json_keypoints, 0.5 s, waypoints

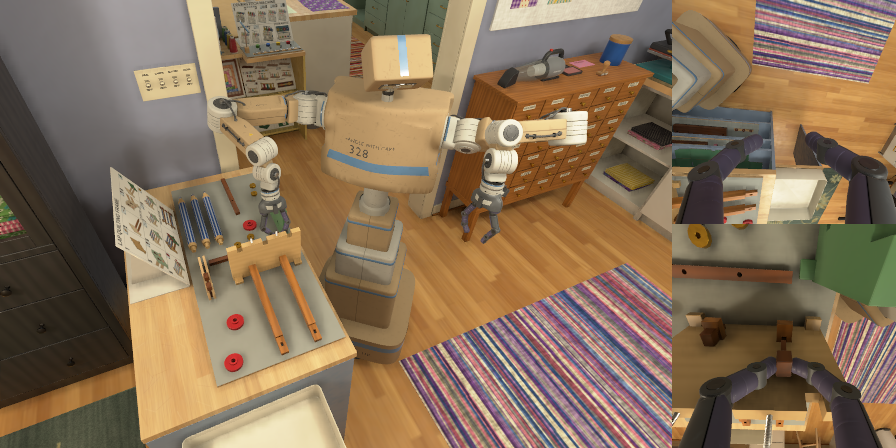R 361 -273 143, 15 14 -98, -66 75 0, 9, tips 0 -13 144, 0 12 146. L 321 352 299, 17 0 -99, 61 79 10, 44, tips 0 30 146, 0 -30 146. Base. Camera 1245 164 1116, -70 -18 -69, -28 96 3
{"right": {"points": [342.6, -290.0, 259.9, 370.7, -284.1, 142.5, 351.6, -262.2, 142.6], "thumb": [0.0, -13.3, 144.5], "index": [0.0, 12.3, 145.6]}, "left": {"points": [300.6, 351.7, 417.2, 340.6, 376.6, 302.3, 301.6, 326.4, 295.6], "thumb": [0.0, 30.4, 145.7], "index": [0.0, -30.0, 146.4]}, "base": [0.0, 0.0, 0.000]}

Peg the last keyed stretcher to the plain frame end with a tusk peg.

{"right": {"points": [345.4, -287.3, 245.9, 370.8, -277.4, 128.6, 357.6, -262.3, 128.7], "thumb": [0.0, 13.0, 129.6], "index": [0.0, -27.7, 118.2]}, "left": {"points": [300.2, 351.5, 417.4, 340.1, 376.4, 302.5, 301.1, 326.3, 295.8], "thumb": [0.0, 30.7, 145.7], "index": [0.0, -30.1, 146.4]}}
